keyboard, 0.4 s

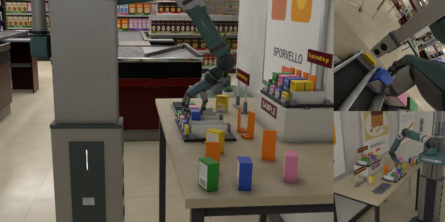R 118 415 1683, -2 99 17, -100 0 -7, 32, tips 15 22 124, 21 69 125, 4 70 125. Base. Camera 1348, 0 24 97, 100 -1 0

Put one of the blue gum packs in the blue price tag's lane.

> z11 thumb -1 -10 0 index 1 8 0 middle 0 6 0
